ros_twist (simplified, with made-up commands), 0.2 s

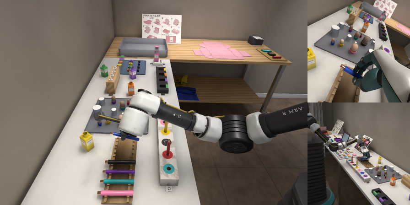R 573 -417 95, 23 -11 -97, -7 -99 10, 8, tips 15 35 124, 24 58 125, 7 58 125, -10 41 57, -22 42 51. Base. Camera 479 109 620, -3 -82 -57, -100 1 3

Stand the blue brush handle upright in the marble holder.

twist: {linear: {x: -0.052, y: -0.090, z: 0.048}, angular: {x: -0.29, y: -0.65, z: -0.11}}
gripper: {position: 0.000}
thumb: {thumb_x: 0.000, thumb_y: 0.000, thumb_z: 0.000}
index: {index_x: 0.000, index_y: 0.000, index_z: 0.000}
middle: {middle_x: 0.000, middle_y: 0.000, middle_z: 0.000}
ring: {ring_x: -0.002, ring_y: 0.007, ring_z: -0.005}
little: {little_x: 0.000, little_y: 0.000, little_z: 0.000}
cmd_vel: {linear: {x: 0.000, y: 0.000}, angular: {z: 0.00}}
